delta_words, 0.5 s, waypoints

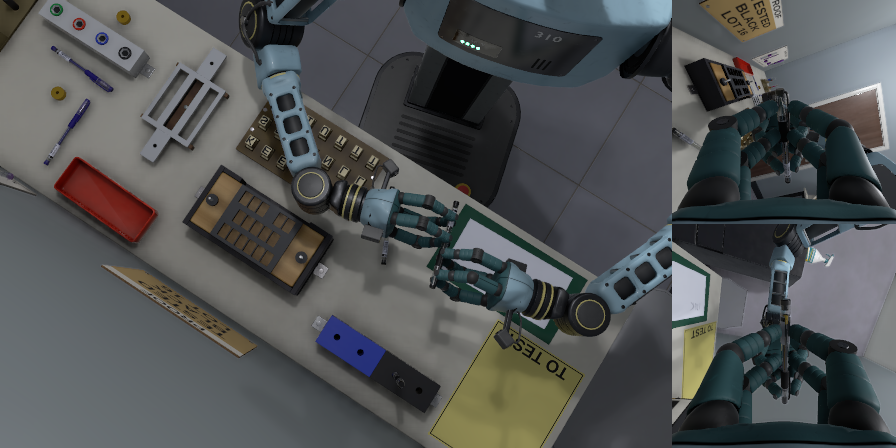R 164 981 104, 95 -11 -29, -2 -96 28, 5, tips 19 -9 131, 19 12 131, -19 12 131, -19 -9 131. L 160 962 42, -95 -3 33, 13 -95 30, 9, tips 19 11 131, 19 -14 131, -19 -11 131, -19 11 131. Base. Camera 1186, -1 99 11, 100 1 0

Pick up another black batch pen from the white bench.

R right 0 close 5t500508497i500487495m500487494r500512494 L tipaway 0 open 7t500504500i500497500m500496500r500505500 B500500500
